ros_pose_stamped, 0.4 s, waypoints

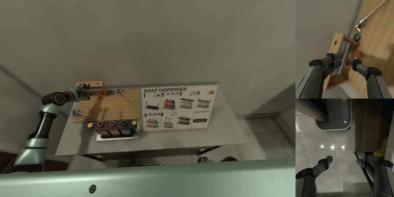R 129 -304 818, 0 0 -100, 100 0 0, 59, tips 0 -39 145, 12 38 146, -12 38 146. L 613 362 940, 72 -26 -64, -69 -27 -67, 14, tips 0 16 146, 12 -15 147, -12 -15 147. Base. Camera 122 -6 1545, 56 -3 -83, -5 -100 0
right_pose: {position: {x: 0.1289, y: -0.3045, z: 0.8175}, orientation: {x: 0.707, y: 0.707, z: 0.000, w: 0.001}}
right_gripper: {position: 0.0595}
right_thumb: {thumb_x: 0.0000, thumb_y: -0.0387, thumb_z: 0.1454}
right_index: {index_x: 0.0115, index_y: 0.0379, index_z: 0.1464}
right_middle: {middle_x: -0.0115, middle_y: 0.0379, middle_z: 0.1464}
left_pose: {position: {x: 0.6128, y: 0.3620, z: 0.9403}, orientation: {x: -0.692, y: 0.585, z: -0.398, w: 0.145}}
left_gripper: {position: 0.0136}
left_thumb: {thumb_x: 0.0000, thumb_y: 0.0159, thumb_z: 0.1456}
left_index: {index_x: 0.0115, index_y: -0.0146, index_z: 0.1467}
left_middle: {middle_x: -0.0115, middle_y: -0.0149, middle_z: 0.1467}
base: {forward: 0.0000, left: 0.0000, turn_left: 0.000}

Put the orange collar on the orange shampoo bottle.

right_pose: {position: {x: 0.1291, y: -0.3029, z: 0.8181}, orientation: {x: 0.707, y: 0.707, z: -0.001, w: 0.002}}
right_gripper: {position: 0.0601}
right_thumb: {thumb_x: 0.0000, thumb_y: -0.0390, thumb_z: 0.1454}
right_index: {index_x: 0.0115, index_y: 0.0390, index_z: 0.1466}
right_middle: {middle_x: -0.0115, middle_y: 0.0390, middle_z: 0.1466}
left_pose: {position: {x: 0.6177, y: 0.3551, z: 0.8760}, orientation: {x: -0.692, y: 0.584, z: -0.399, w: 0.145}}
left_gripper: {position: 0.0141}
left_thumb: {thumb_x: 0.0000, thumb_y: 0.0162, thumb_z: 0.1461}
left_index: {index_x: 0.0115, index_y: -0.0150, index_z: 0.1468}
left_middle: {middle_x: -0.0115, middle_y: -0.0152, middle_z: 0.1468}
base: {forward: 0.0000, left: 0.0002, turn_left: 0.000}
